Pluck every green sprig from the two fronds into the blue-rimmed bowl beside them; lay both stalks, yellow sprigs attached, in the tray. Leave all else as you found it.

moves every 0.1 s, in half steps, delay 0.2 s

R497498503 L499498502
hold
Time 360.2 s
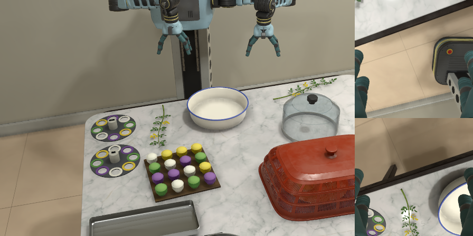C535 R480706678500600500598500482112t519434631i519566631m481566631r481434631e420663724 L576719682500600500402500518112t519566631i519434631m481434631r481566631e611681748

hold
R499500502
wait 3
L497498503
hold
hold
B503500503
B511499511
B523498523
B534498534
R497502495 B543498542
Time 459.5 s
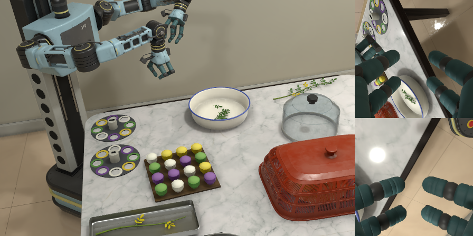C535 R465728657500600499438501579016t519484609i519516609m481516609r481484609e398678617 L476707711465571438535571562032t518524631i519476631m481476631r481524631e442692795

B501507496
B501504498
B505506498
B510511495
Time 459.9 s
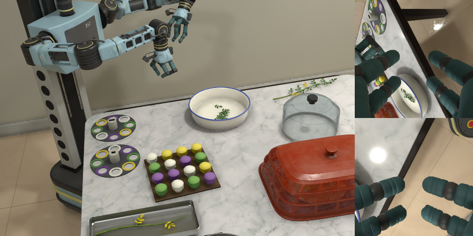C535 R467728658500600499440501580016t519484609i519516609m481516609r481484609e400678621 L479707712464571439536571561032t518524631i519476631m481476631r481524631e448692798

B515518492
B520524489
B525529487
B529533485
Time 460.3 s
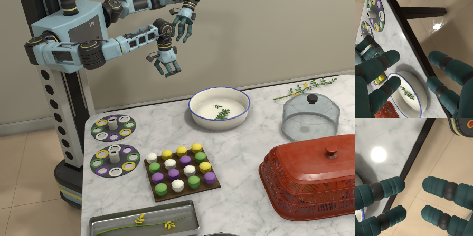C535 R473728658500600500442500581016t519484609i519516609m481516609r481484609e404678623 L486707712463571440537571560032t518524631i519476631m481476631r481524631e455692799

B532537483
B536541481
B540545479
B543549478
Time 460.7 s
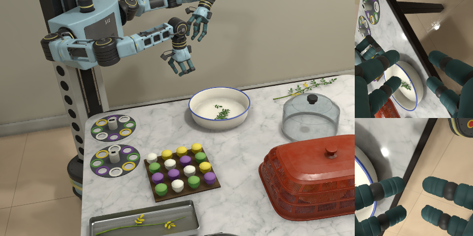C535 R489728659500600499446501584016t519484609i519516609m481516609r481484609e417678626 L504707712460571442540571558032t518524631i519476631m481476631r481524631e476692800

B544551477
B546553476
B548554475
B549555474
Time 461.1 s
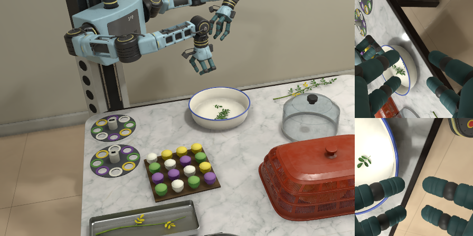C535 R512728658500600499451500587016t519484609i519516609m481516609r481484609e437678631 L531707711456571444543571556032t518524631i519476631m481476631r481524631e507692800

B549555474
B549555475
B548555475
B547553476
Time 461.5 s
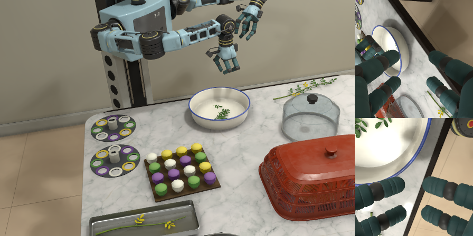C535 R540728655500600499459500591016t519484609i519516609m481516609r481484609e467678634 L564707706452571448548571552032t518524631i519476631m481476631r481524631e552692796

B545551477
B543549478
B540546479
B537542480
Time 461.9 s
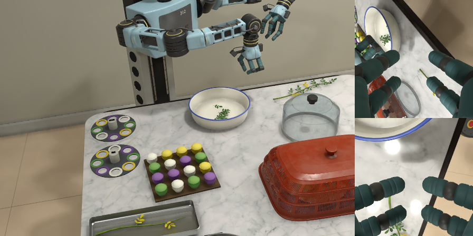C535 R561728652500600499464500593016t519484609i519516609m481516609r481484609e484678634 L588707700449571451551571549032t518524631i519476631m481476631r481524631e577692792

B533538482
B529534485
B525529487
B521523489
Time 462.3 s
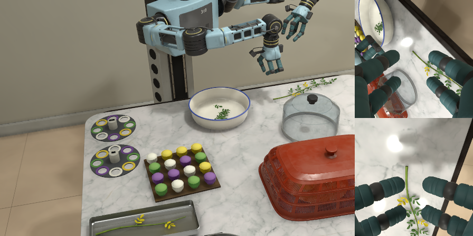C535 R580728647500600499470500595016t519484609i519516609m481516609r481484609e502678634 L609707694446571454554571546032t518524631i519476631m481476631r481524631e605691786

B516518491
B511513494
B506508497
hold
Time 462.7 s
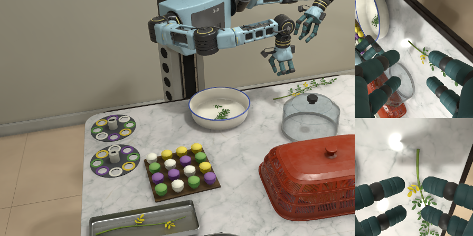C535 R589728644500600500473500596016t519484609i519516609m481516609r481484609e512678633 L620707690445571456555571544032t518524631i519476631m481476631r481524631e620691782

hold
hold
hold
hold
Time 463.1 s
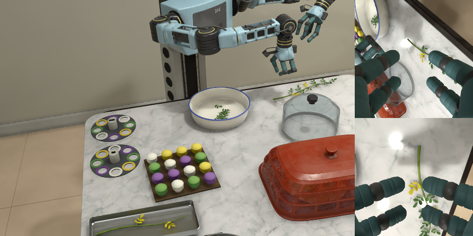C535 R590727644500600499473501596016t519484609i519516609m481516609r481484609e514678634 L621707690445571456555571544032t518524631i519476631m481476631r481524631e623691782

hold
hold
hold
R497522503t500499500i500501500m500501500r500499500
R498550506500498500500
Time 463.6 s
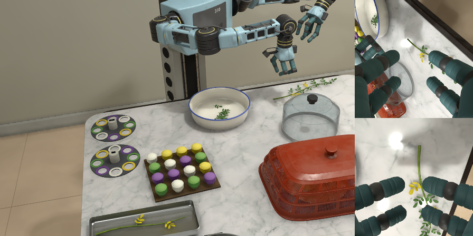C535 R591728644500600499473500596016t519484609i519516609m481516609r481484609e515678634 L621707690445571456555571544032t518524631i519476631m481476631r481524631e623692782

R501588513m500501500
R500612515
R500608515501498498500
R499586512
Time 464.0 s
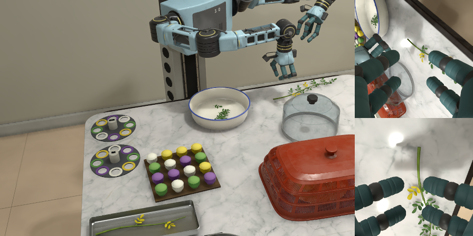C535 R591735645500600499472500596018t519483609i519517609m481517609r481483609e515682634 L621707690445571456555571544032t518524631i519476631m481476631r481524631e623692782

R498550508501498498500
R497522503
hold
hold
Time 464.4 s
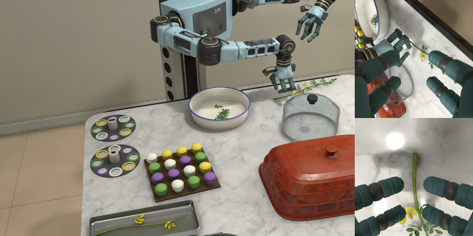C535 R591751647500600500471500596018t519483609i519517609m481517609r481483609e516690635 L621707690445571456555571544032t518524631i519476631m481476631r481524631e623692782

hold
R498508499
R500518500e505504505
R502530501500498500500e510510511
R502534501e510512511
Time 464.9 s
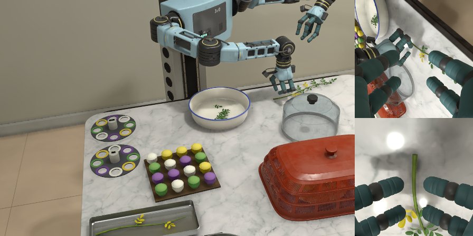C535 R591752647500600500471500596018t519483609i519517609m481517609r481483609e515690635 L621707690445571456555571544032t518524631i519476631m481476631r481524631e623692782

R500532500
R498526501
R498516501
R498512501
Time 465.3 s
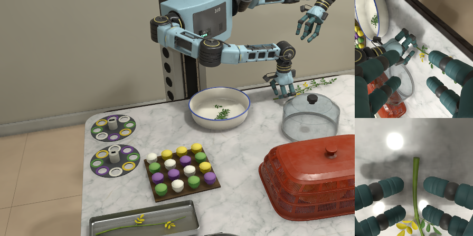C535 R592758647500600500470500595018t519483609i519517609m481517609r481483609e516692636 L621707690445571456555571544032t518524631i519476631m481476631r481524631e623692782

hold
hold
hold
R498500499
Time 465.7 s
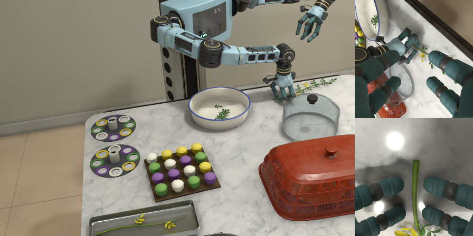C535 R592760647500600500470500595018t519483609i519517609m481517609r481483609e517693636 L621707690445571456555571544032t518524631i519476631m481476631r481524631e623692781

R498498499t500503499i500495498m500495498r500505498
Rt500506497i500491495m500491495r500509495
Rt500508495i500489493m500489493r500511493
Rt500500501i500502502m500502502r500498502
Rt500497503i500505504r500495504
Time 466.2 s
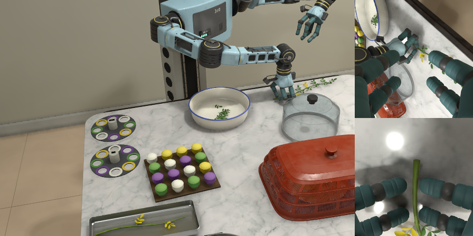C535 R592760647500600500470500595008t519487607i519511606m481511606r481489606e517693636 L621707690445571456555571544032t518524631i519476631m481476631r481524631e623692781

hold
Rt500504501i500497502m500497502r500503502
Ri500496501
Rt500505500i500495500r500505500
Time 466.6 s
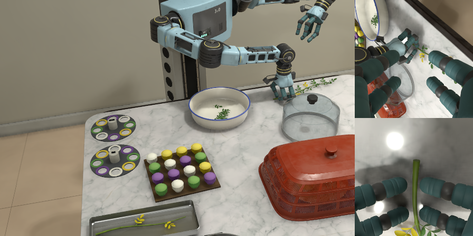C535 R592760647500600500470500595011t519486609i519514608m481514609r481486609e517693636 L621707690445571456555571544032t518524631i519476631m481476631r481524631e623692782

Rt500505500i500495500m500495500r500505500
Rt500505500i500495500m500495500r500505500
Rt500500499i500499500m500499500r500501500
Rt500501498i500497497m500497497r500503497
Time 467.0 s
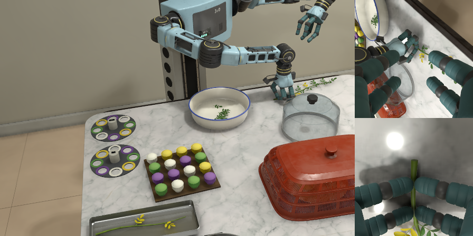C535 R592760647500600500470500595000t519493609i519508609m481507609r481493609e517693636 L621707690445571456555571544032t518524631i519476631m481476631r481524631e623692781

hold
Rt500503499i500496497m500496497r500504497
hold
Ri500496498m500496498
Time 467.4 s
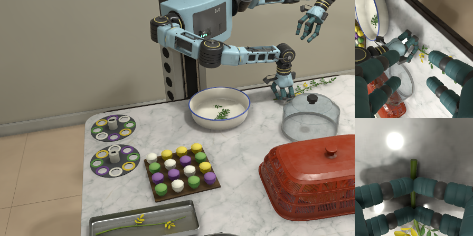C535 R592760647500600500470500595000t519493608i519506608m481507608r481494608e517693636 L621707690445571456555571544032t518524631i519476631m481476631r481524631e623692781

Rt500503498i500495497m500495497r500505497
Rt500504498
Ri500494496m500494496r500506496
L496498499t500495500i500505500m500505500r500495500
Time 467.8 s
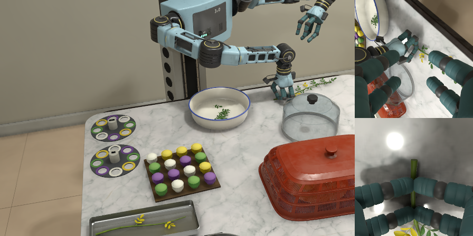C535 R592760647500600500470500595000t519494608i519506608m481506609r481494608e517693636 L621707690445571456555571544032t518524631i519476631m481476631r481524631e623692781

R498496501t500505497i500493495m500492495r500507495 L493496486498498501500
R498488501 L491494473496496501500t500499500i500502499m500502499r500498499
R498466501t500505496i500491494m500491494r500508494 L486490457491496502500t500496499i500508498m500508498r500492498
R496442501500502500500i500491493m500491493r500509493 L483488446489494501500t500500501i500501500m500501500r500499500
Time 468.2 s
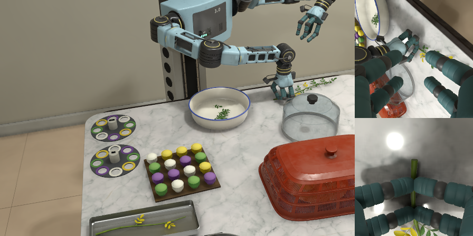C535 R592759647500600500470500595000t519494609i519507609m481506609r481494609e517693636 L621707688445570455555571544024t518520631i519480631m481479631r481520631e623692780

R486418505501508498500t500506495i500490492m500491492r500510492 L480486435489492503500t500495499i500508498m500508498r500492498
R471410509499520496500 L478484428487492503500t500500501i500498501m500498501r500502501
R446422517498538493500e452460454 L477484424485492502500
R422442523500558492500e434470445 L475484421484490504500t500502500
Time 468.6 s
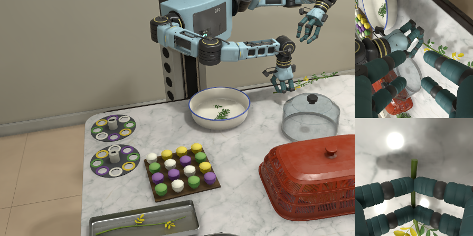C535 R591749647501600500473500596000t519494609i519506609m481506609r481494609e516690635 L619705679445567450552574542017t518518631i519485630m481484630r481516630e625695776

R406458529509568490500e419482439 L476484419484490504500t500501500
R401466532518572488500 L475484421484490504500
R401470532529572485500 L475486421485490502500
R401472530534568480500 L475490423487492503500
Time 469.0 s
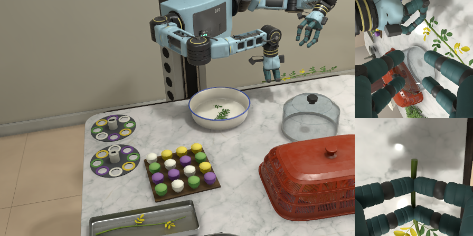C535 R577739652508600501511499599000t519494609i519506609m481506609r481494609e501684623 L614702663447560440548580537022t518519631i519481631m481481631r481519631e626699764

R404472528538566475500 L473500431489494501500
R406474529538562473500 L470512440493496502500
R419478526531552475500 L471518453496496501500
R436482522524540479500 L473520462
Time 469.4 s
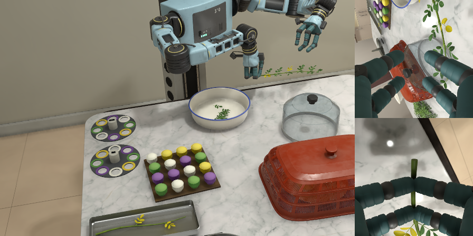C535 R563734656523597512543479588000t519494609i519506609m481506609r481494609e485686617 L611701652448556435546582534022t518519631i519481631m481481631r481519631e626701758

R461490515514524487500 L477518469498498499500
L481516476
L487512486
L493506494
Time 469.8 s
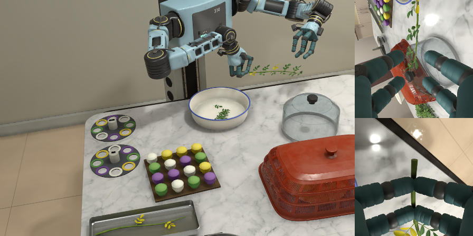C535 R553731660538591517557462573000t519494609i519506609m481506609r481494609e466689614 L606704645448554434545583533022t518519631i519481631m481481631r481519631e625703752

hold
hold
L498498501
hold
hold
L498498499
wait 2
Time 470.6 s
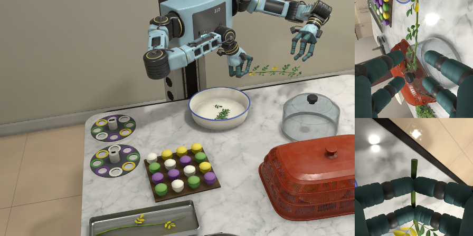C535 R553731660537591518558462572000t519494609i519506609m481506609r481494609e465689615 L605706644449554434545583533022t518519631i519481631m481481631r481519631e625704751

hold
B500500499
B500499492
B499498479
B498497464
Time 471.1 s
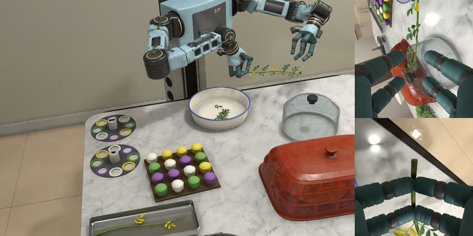C535 R553731660537591518558462572000t519494609i519506609m481506609r481494609e464689615 L605706643448554434545583533022t518519631i519481631m481481631r481519631e625704750

R496498499 B497495451
B497494440
B496493432
B496493427
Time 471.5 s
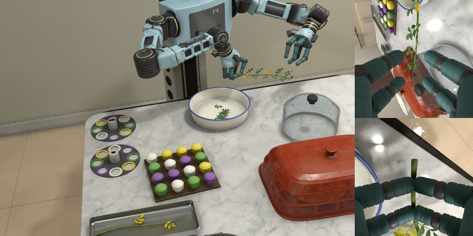C535 R545731655539591514564462566000t519494609i519506609m481506609r481494609e453689618 L595706634442554439548583529022t518519631i519481631m481481631r481519631e625704739

B496493426
L497498503 B496493428
B496494433
B497494442
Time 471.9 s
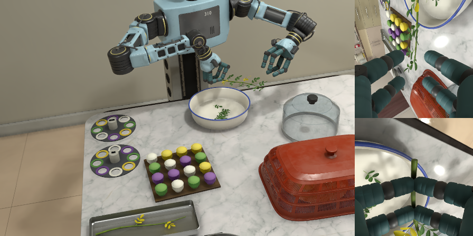C535 R521731647541591505578462550000t519494609i519506609m481506609r481494609e420689635 L565706614430554454553583517022t518519631i519481631m481481631r481519631e618704706

B498496453
B498497467
B499498482
hold
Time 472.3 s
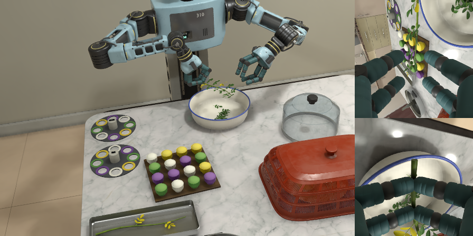C535 R504731645542591498585462536000t519494609i519506609m481506609r481494609e405689647 L542705606423554466555583508022t518519631i519481631m481481631r481519631e610704690

hold
hold
hold
hold
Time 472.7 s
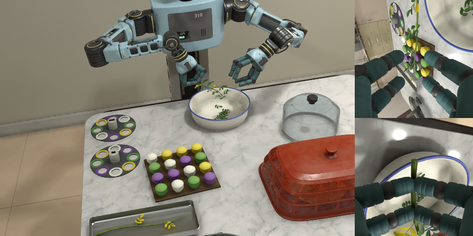C535 R502731645542591497586462535000t519494609i519506609m481506609r481494609e404689648 L540705605423554467555583507022t518519631i519481631m481481631r481519631e610704689

R498512506 L498512506
R500528508 L500528508
R501548513 L501548513
R503556513 L503556513
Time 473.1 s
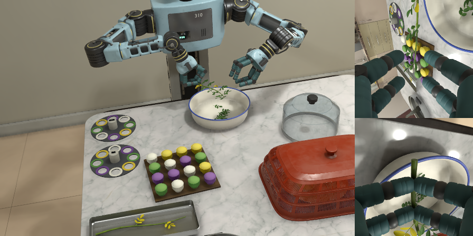C535 R503733645541591497586462535000t519494609i519506609m481506609r481494609e404690648 L540708605423554467555583507022t518519631i519481631m481481631r481519631e610705690

R503552511 L504552509
R505540505 L503542505
R503528503 L492534500
R502518501 L477530494500498500500
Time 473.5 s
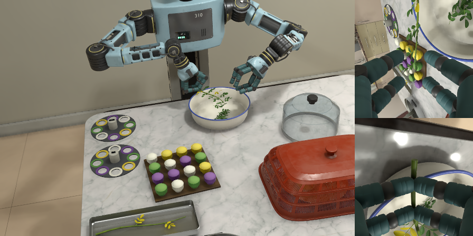C535 R503741647541591498586462535000t519494609i519506609m481506609r481494609e404693649 L541716607423554467555583507022t518519631i519481631m481481631r481519631e611708693

L460534487
R499504502 L453536483
L457534484
L466524487
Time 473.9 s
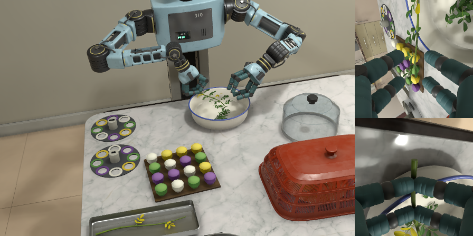C535 R504744647542591497586462535000t519494609i519506609m481506609r481494609e404695649 L535722605423554467555583507022t518519631i519481631m481481631r481519631e608711691

L481514493
hold
hold
hold
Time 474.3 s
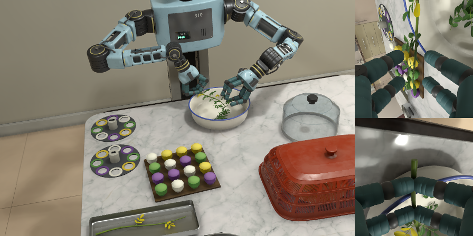C535 R504744647542591497586462535000t519494608i519506609m481506609r481494608e404695649 L531726603423554467555583508022t518519631i519481631m481481631r481519631e606713689

Lt500509500i500504501m500504501r500496501
Lr500495500
Lt500509500i500505500r500494499
Lt500505500i500506499m500505500r500493498
Lt500503500i500504499m500505500r500493499
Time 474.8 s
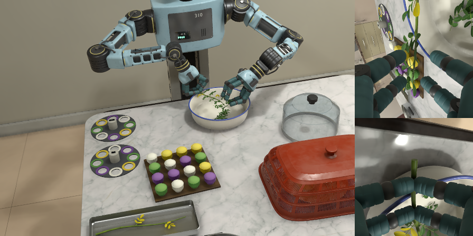C535 R504744647542591497586462535000t519494608i519506609m481506609r481494608e404695649 L531726603423554466555583508027t518527631i519484632m481484632r481516632e606713689

Lm500506500r500494499
Lm500505499r500494499
hold
Lm500503499r500495498
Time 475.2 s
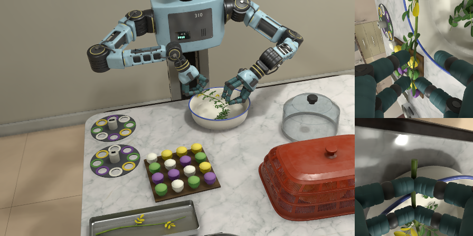C535 R504744647542591497586462535000t519494609i519506609m481506609r481494608e404695649 L531726603423554466555583508026t518531631i519488631m481489632r481508630e606713689

Lm500504498r500493497
Lm500506497r500492496
Lm500507497r500492496
Lm500508497r500492496
L498498501496500499500
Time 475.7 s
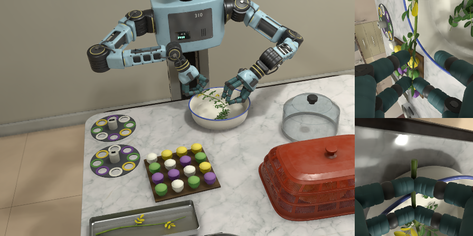C535 R504744647542591497586462535000t519494609i519506609m481506609r481494608e404695649 L531726603423554466555583508026t518531631i519488631m481490632r481506630e606713689

L498496501487506495500
L495494503474510487500
L495492503465516483500
L495492505459518481500
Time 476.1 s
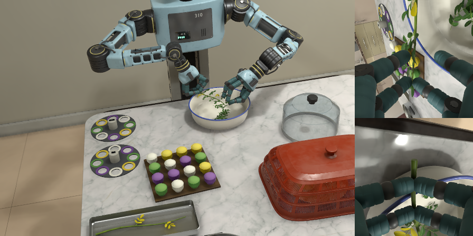C535 R504744647542591497586462535000t519494609i519506609m481506609r481494608e404695649 L531726603423554465556582503026t518531631i519488631m481491631r481506629e606713689

L495490505458520481500e508496508
L495490505459518481500
L495488505469514486500
L498484506480508491500
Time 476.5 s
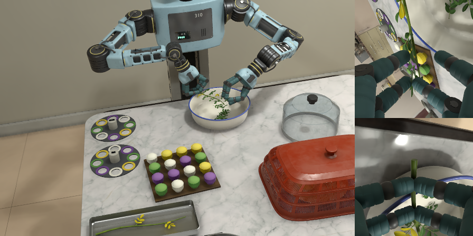C535 R504744647542591497586462535000t519494609i519506609m481506609r481494608e404695649 L530724603425554461564575481026t518531631i519488631m481490631r481505629e607713690

L512478511
L528474518
L542476530508496500500
L545488541520490501500
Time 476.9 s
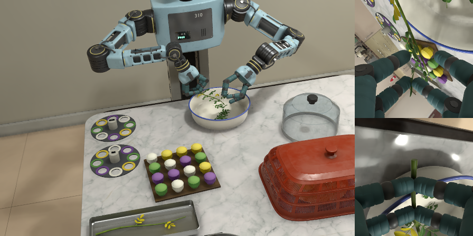C535 R504744647542591497586462535000t519494609i519506609m481506609r481494608e404695649 L530722604426553458567566466026t518531631i519488631m481490631r481505629e608712692

L525528554545476503500
L498572562563464506500
L472606561571460506500
L460616551565462505500
